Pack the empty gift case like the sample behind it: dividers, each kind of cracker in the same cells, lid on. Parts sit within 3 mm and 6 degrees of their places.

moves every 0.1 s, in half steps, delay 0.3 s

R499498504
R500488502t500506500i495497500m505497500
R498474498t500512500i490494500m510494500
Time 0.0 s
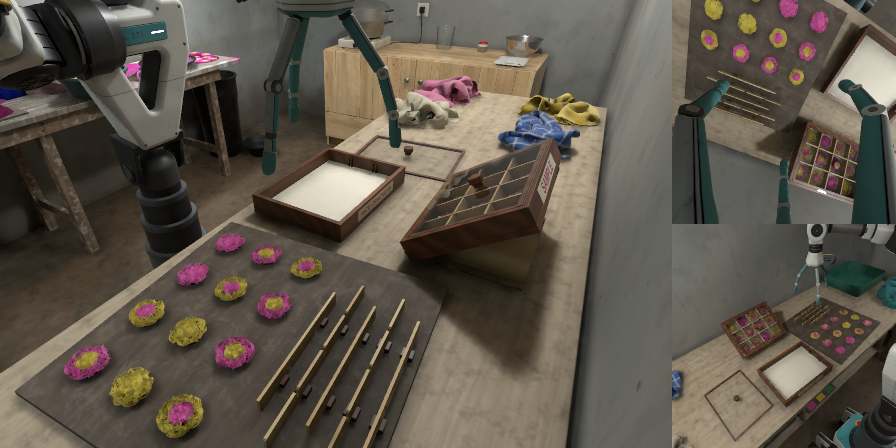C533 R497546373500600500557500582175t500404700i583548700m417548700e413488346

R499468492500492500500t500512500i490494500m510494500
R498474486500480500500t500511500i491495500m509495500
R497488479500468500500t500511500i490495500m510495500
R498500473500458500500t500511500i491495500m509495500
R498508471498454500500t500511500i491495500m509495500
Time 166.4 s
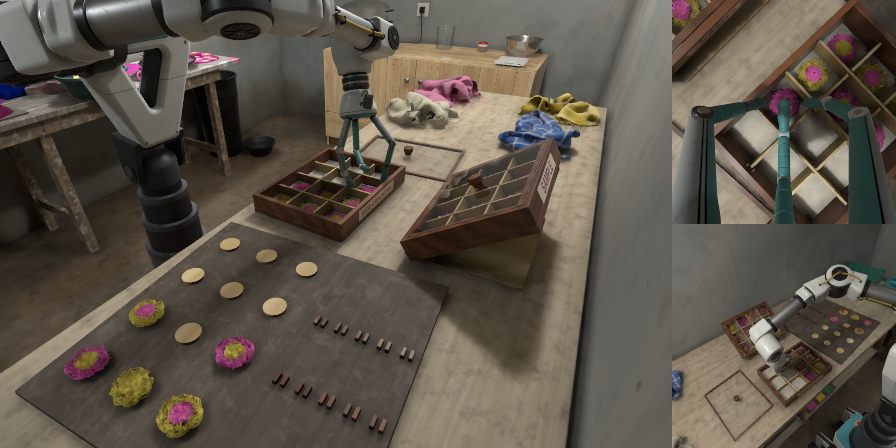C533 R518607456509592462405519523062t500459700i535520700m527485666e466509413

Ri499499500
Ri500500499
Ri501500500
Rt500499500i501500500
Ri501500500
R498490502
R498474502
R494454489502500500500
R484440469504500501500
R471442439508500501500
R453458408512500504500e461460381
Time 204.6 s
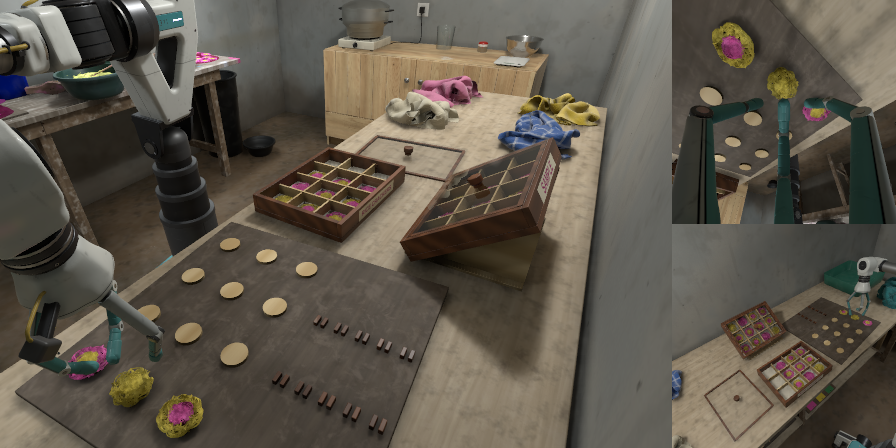C533 R433600334494596527405487528064t500458700i536521699m527485666e362525364

R507530479
R504526488500500500500
R500516498
hold
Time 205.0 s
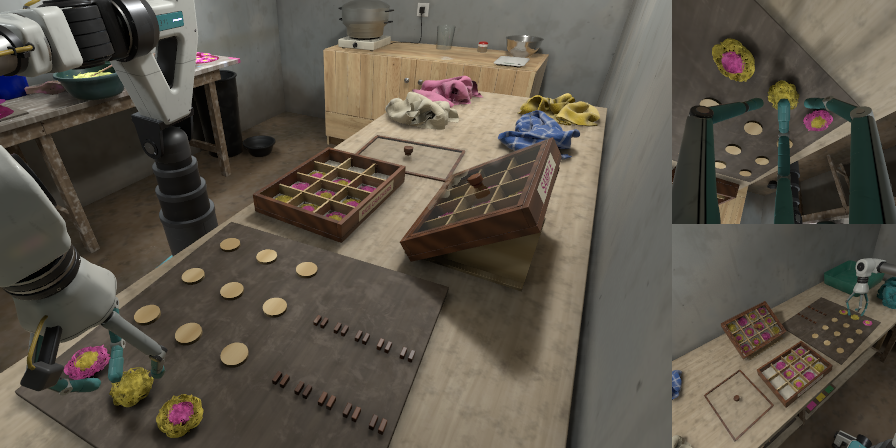C533 R435605330494596527405486528064t500458700i536521699m527485666e365526364

R500500502
hold
hold
hold
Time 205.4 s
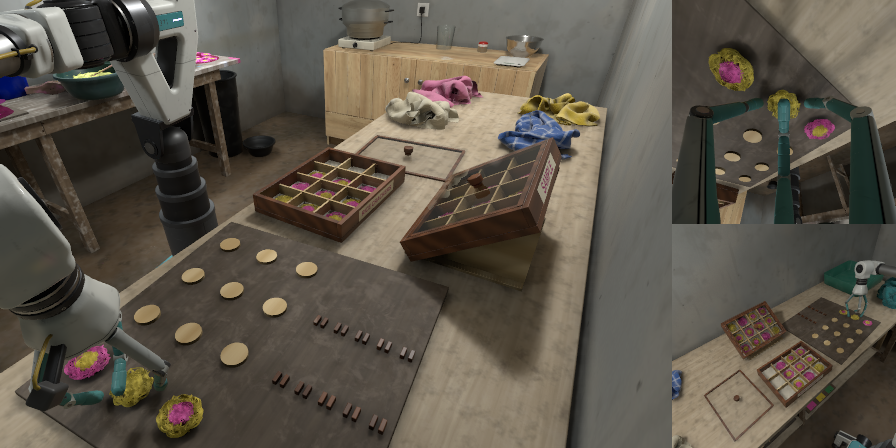C533 R435608329494596527405486528064t500458700i536521699m527485666e368527364

Rt500506500i495497500
hold
Rt500506500i495497500
Rt500504500i496498500
hold
Rt500504500i496497500
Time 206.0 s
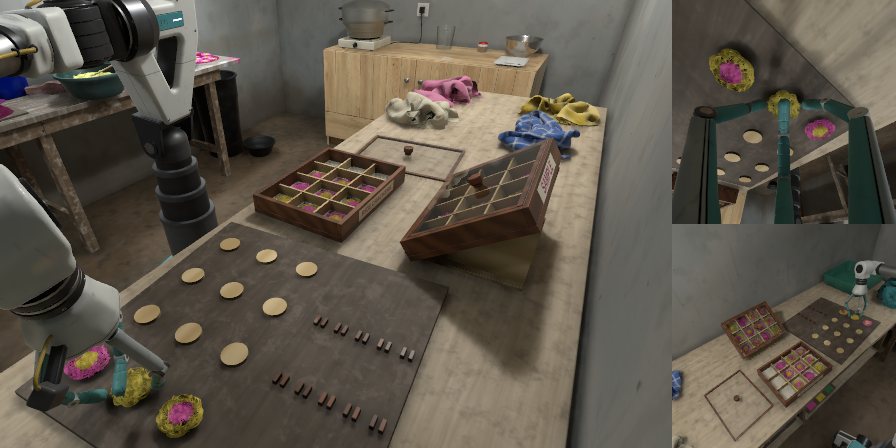C533 R435608329494596527405486528057t500463700i532518699m527485666e368527364

Rt500505499i495495500
Rt500506499
Rt500507499i496493499
hold
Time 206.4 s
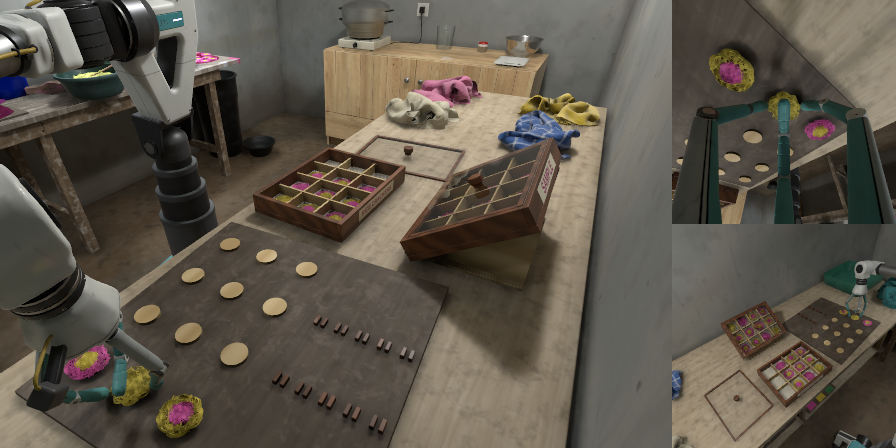C533 R435608329494596527405486528054t500466700i530518700m527485666e368527364

Ri497492499
hold
hold
R499482504
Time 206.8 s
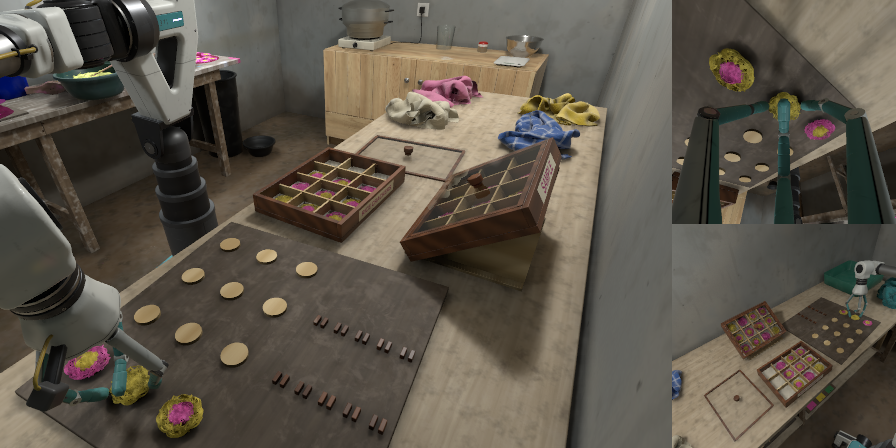C533 R435608329494596527405486528053t500467700i530518700m527485666e368527364

R502466510
R519454535496500499500
R536452566492500499500
R556460596488500498500
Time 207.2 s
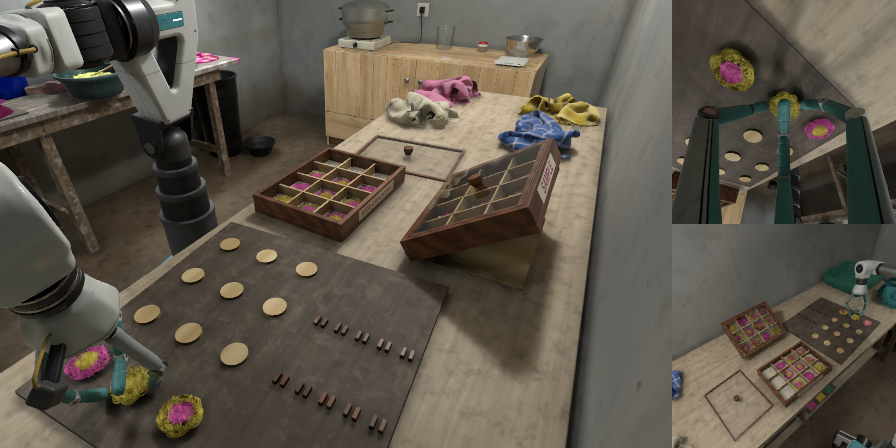C533 R435606329494596527405486528054t500467700i532518701m527485666e367526364

R568470613486500498500
R572480624486500496500
R574484627486500496500e521490497
R576484629486500496500e531484497
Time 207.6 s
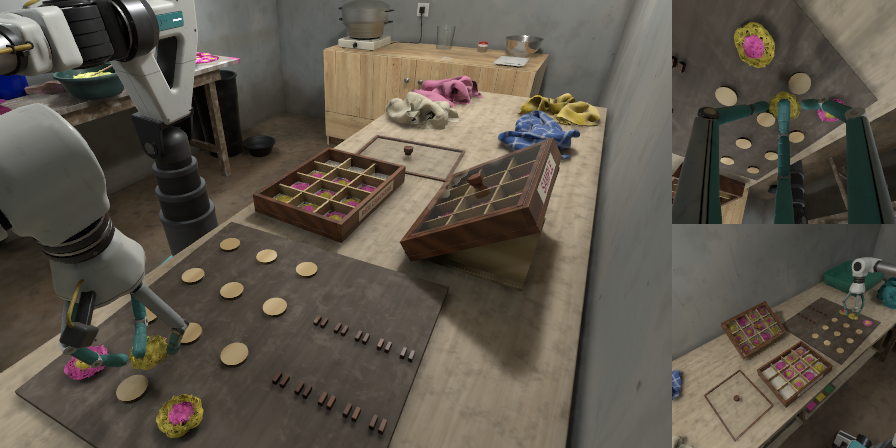C533 R442600339495597522405488528054t500467700i532518701m527485666e366525364

R576484629486500496500e543486496
R576484629486500496500e555488496
R574486628486500496500e565490498
R574486627484500496500e577486500
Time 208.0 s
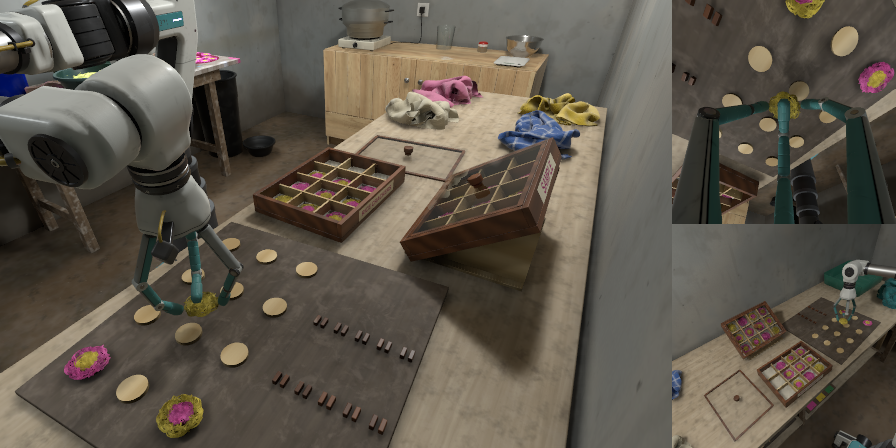C533 R454598358496599514405492529054t500467700i532518701m527485666e368524364

R574486627484500496500e583484502
R574486627486500496500e592482506
R574486628486500496500e605476514
R574486628486500496500
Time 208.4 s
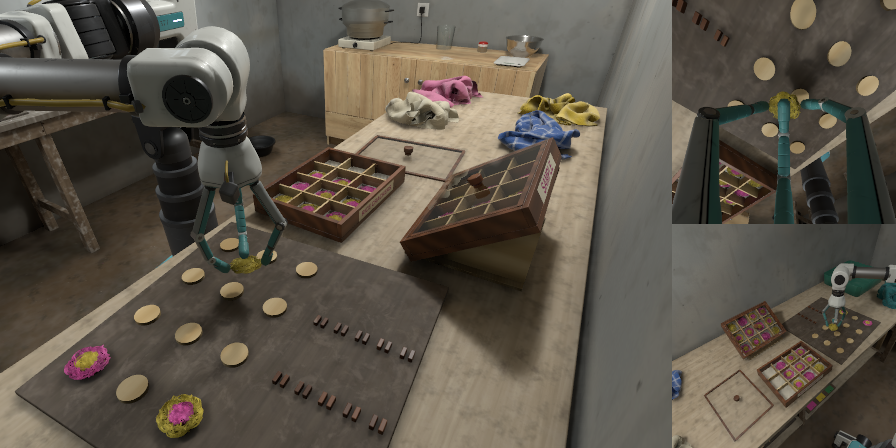C533 R468596380498600504404497529054t500467700i532518701m527485666e382521363

R576486629486500496500
R574488628486500496500
R576488627484500496500
R574486627484500496500
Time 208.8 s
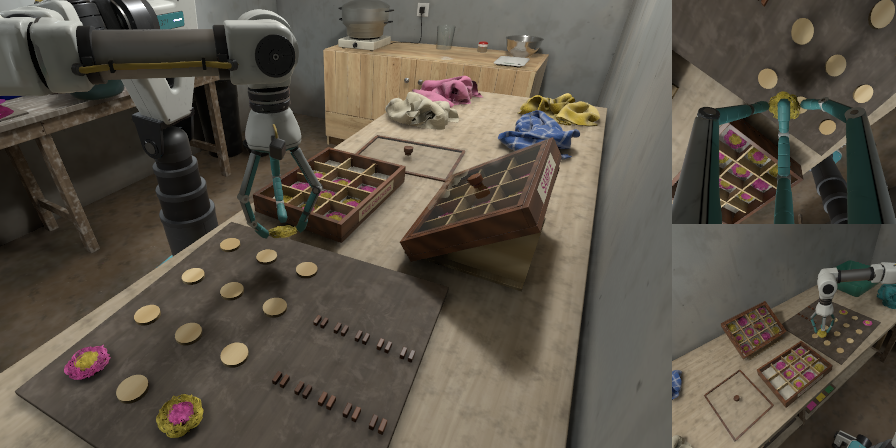C533 R480594397500600497404501529054t500467700i532518701m527485666e395517365

R574486627484500496500e633472569
R576486627484500496500
R576486627484500496500
R574488627485500494500
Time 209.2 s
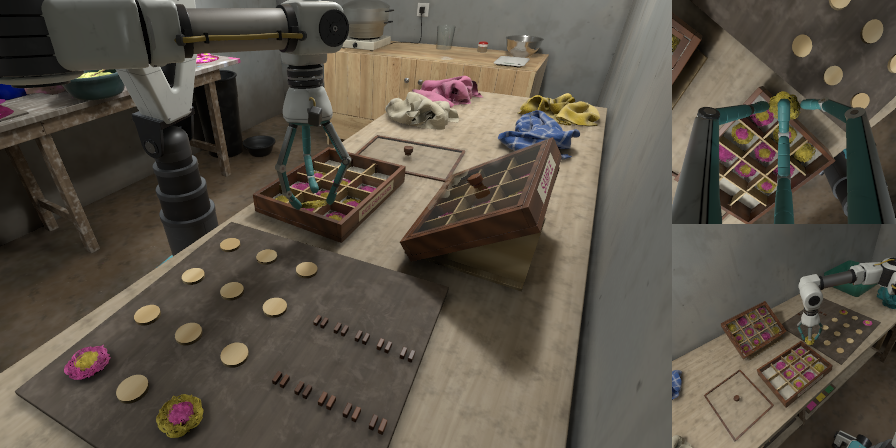C533 R492593417502599488405505529054t500467700i532518701m527485666e417514372

R574486627485500494500
R574486627484500496500
R576486627484500496500
R576488627484500496500
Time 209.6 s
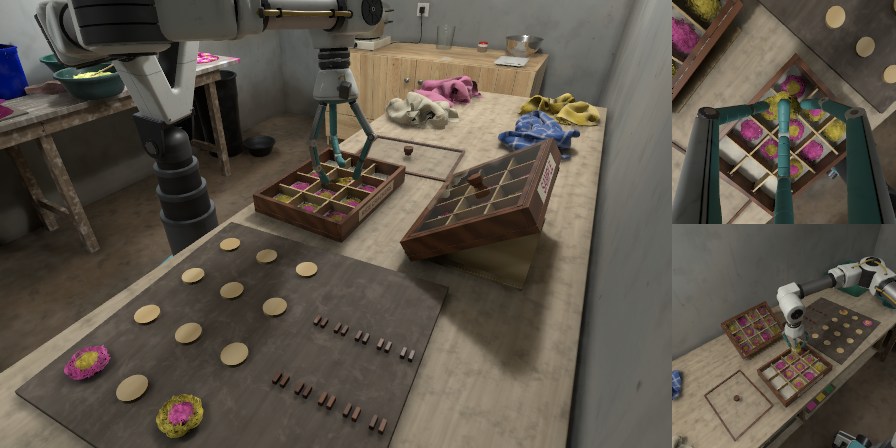C533 R505591437504598480405510529054t500467700i532518701m527485666e438509386

R574490627487500494500
R567502615487500494500e573498632
R558516600488500496500
R538530569
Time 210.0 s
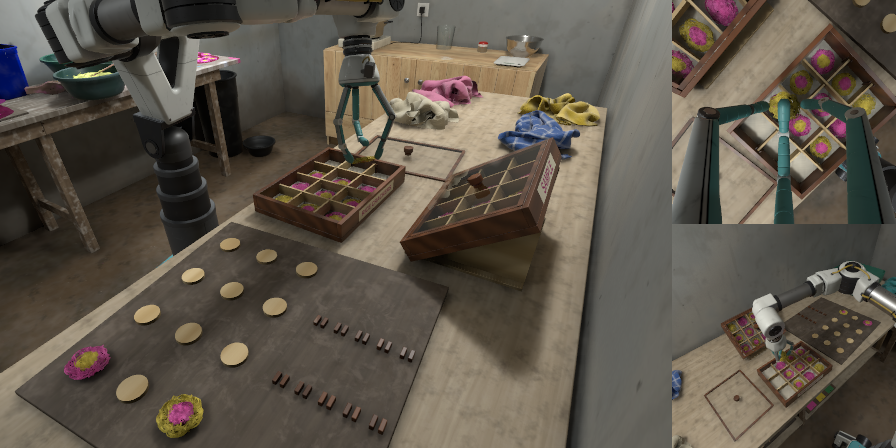C533 R519589459506595470405515528054t500467700i532518701m527485666e460507411

R519536537496500497500
R506530515
hold
hold
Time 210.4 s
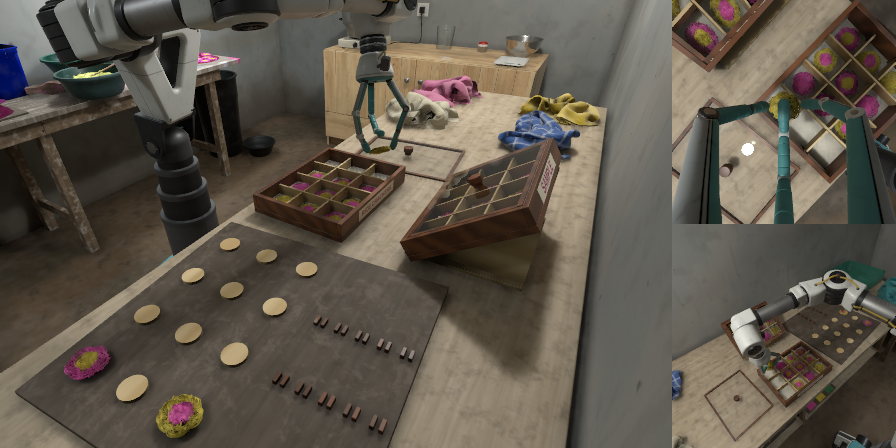C533 R527592471507594465405517527054t500467700i532518701m527485666e467508426

hold
hold
hold
hold
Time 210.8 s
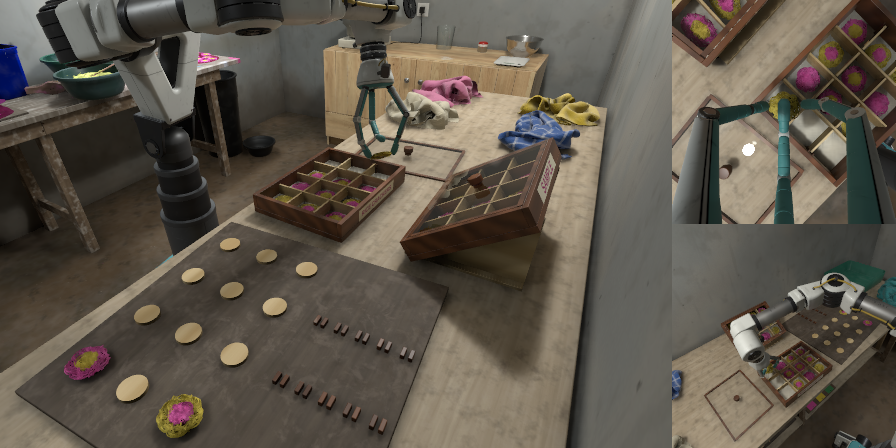C533 R527595472508594466405518527054t500467700i532518701m527485666e468510427

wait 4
R498500502
hold
hold
hold
R500508500498500500500
R500520498
R502532498
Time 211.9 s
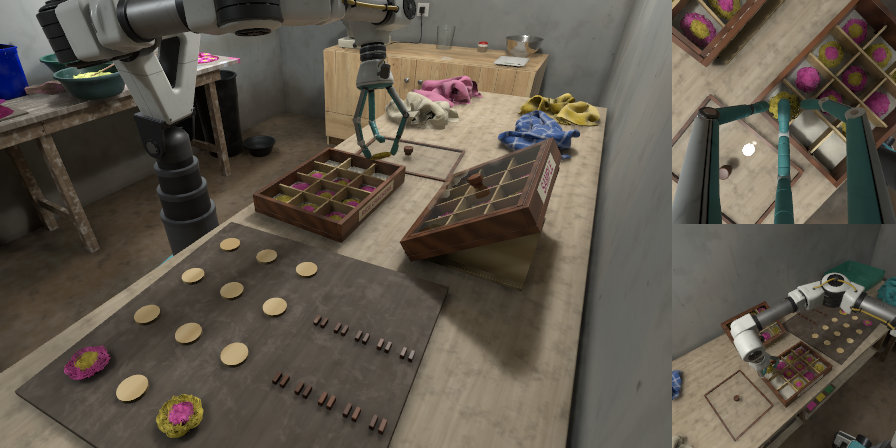C533 R527595471508594466405518527054t500467700i532518701m527485666e468510427

R502540498498502502500
R500538500
R500534500
R500528500
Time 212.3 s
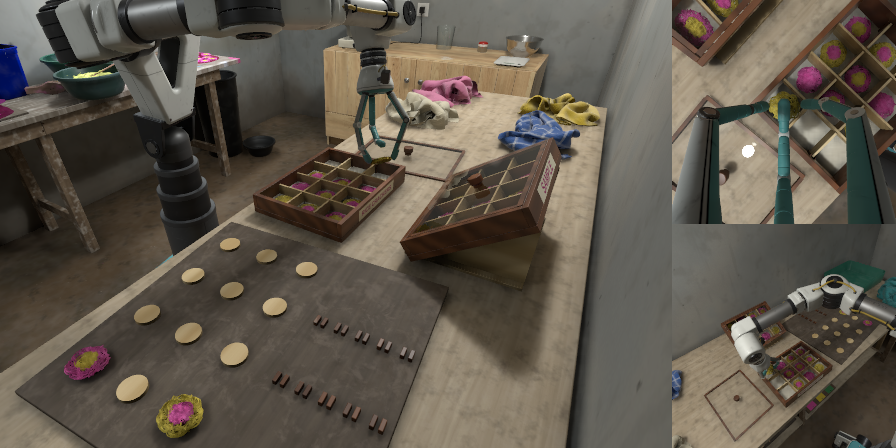C533 R528599471508593465405518527054t500467700i532518701m527485666e468511427

R498524500
R498516502
hold
hold
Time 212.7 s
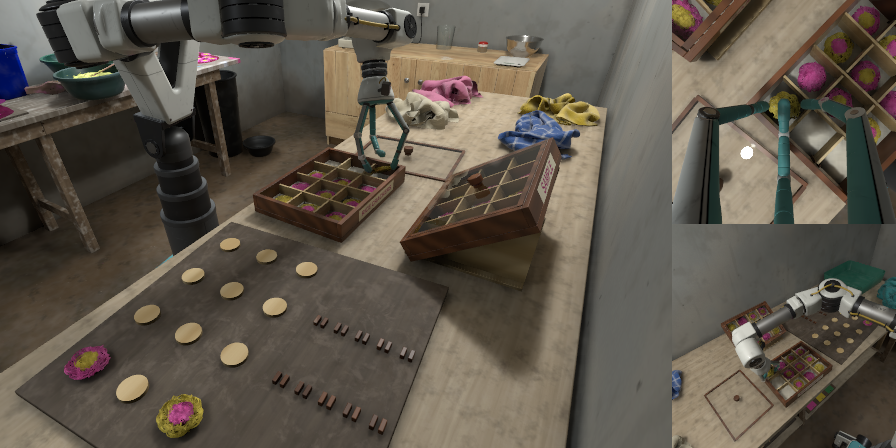C533 R528604470507593464406518528054t500467700i532518701m527485666e469515428

hold
Rt500497500i503502500
Rt500495500i504503500
Rt500494500i505503500
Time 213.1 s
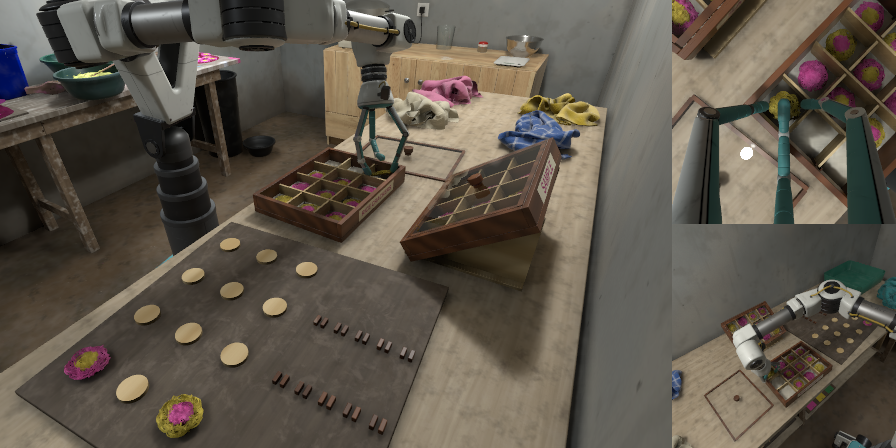C533 R528606470507593464406518528054t500467700i532517701m527485666e469516428

R500498502t500497500i502501500
Rt500501500i499500500
Ri498499500
Rt500501500
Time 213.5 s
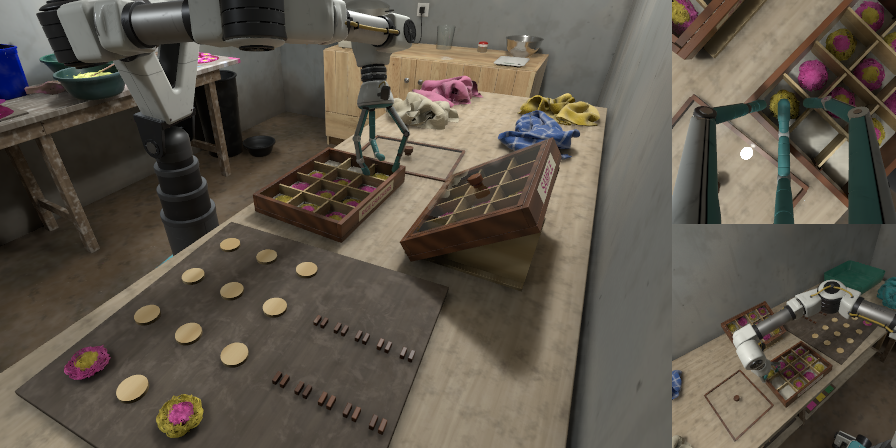C533 R528606470507593464405518528061t500462700i536520701m527485666e469516428

Ri499500499
Rt500499500
hold
hold
Ri501500500
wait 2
R498482502
R496466499
R489446482502500500500
R478438460504500501500
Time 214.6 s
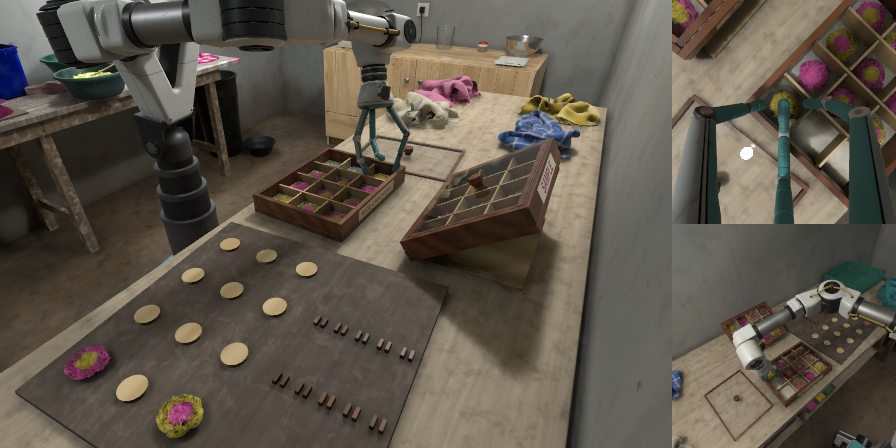C533 R528606470507593464406518528059t500462700i535520700m527485666e469516428

R462450428508500501500
R448468401512500502500
R439484383514502502500
R436492375514502504500
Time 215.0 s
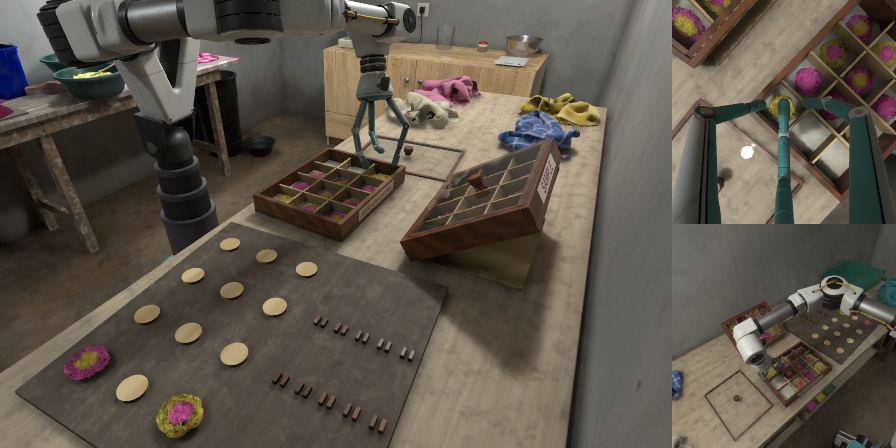C533 R526600468507593465405517528059t500462700i535520700m527485666e467512425

R434494375514502504500
R434494375514500504500
R434494375514500504500e393508391
R434494375514500504500e386510398
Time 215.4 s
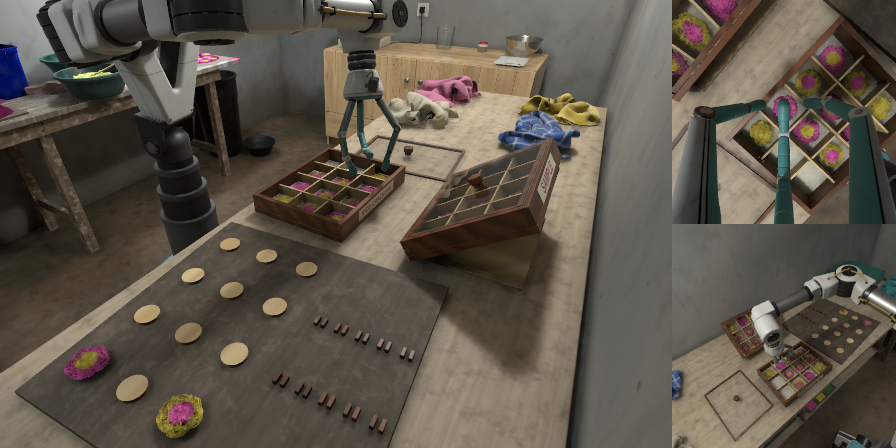C533 R518596451506596472405515529059t500462700i535520700m527485666e456510405

R434496377514502504500e383512407
R434496377514502504500e381514417
R434496375514502502500e380516427
R436494375514502502500
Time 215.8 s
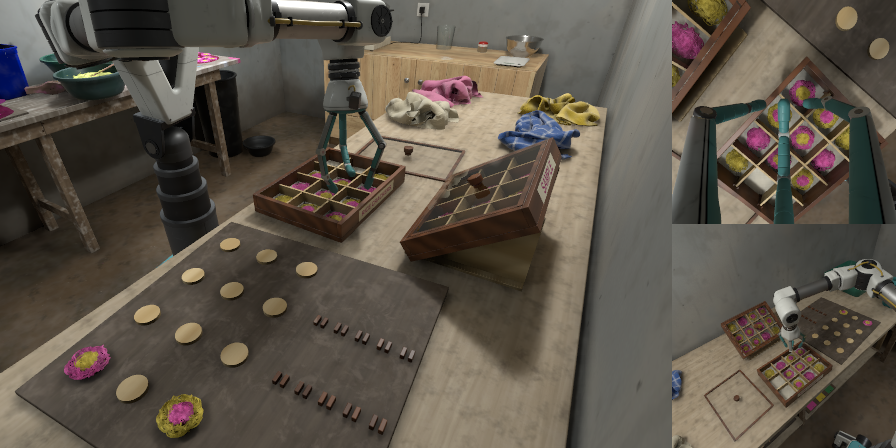C533 R506595428504598480405510530059t500462700i535520700m527485666e434512382

R436496375514502502500
R434496375514500504500
R434496375514500504500
R434494375514500504500
